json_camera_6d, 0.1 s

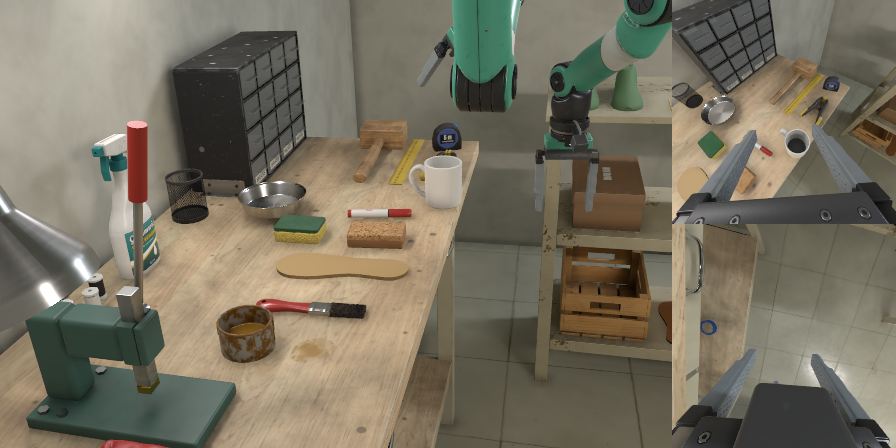R 434 -37 1387, 7 90 43, 99 0 -16, 80. L 207 -288 1413, -27 39 88, 89 -25 39, 80. Base. Camera 1558, -7 -90 -43
{"right": {"position": [0.434, -0.037, 1.387], "rotation": [0.148, -0.436, 0.888, 0.987, 0.002, -0.163], "gripper": 0.080}, "left": {"position": [0.207, -0.288, 1.413], "rotation": [-0.373, -0.887, 0.274, 0.886, -0.253, 0.388], "gripper": 0.080}, "base": [0.000, 0.000, 0.000]}

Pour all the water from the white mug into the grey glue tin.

{"right": {"position": [0.437, -0.009, 1.400], "rotation": [0.147, -0.441, 0.885, 0.987, 0.005, -0.162], "gripper": 0.080}, "left": {"position": [0.209, -0.257, 1.428], "rotation": [-0.373, -0.887, 0.273, 0.886, -0.253, 0.388], "gripper": 0.080}, "base": [0.000, 0.000, 0.000]}
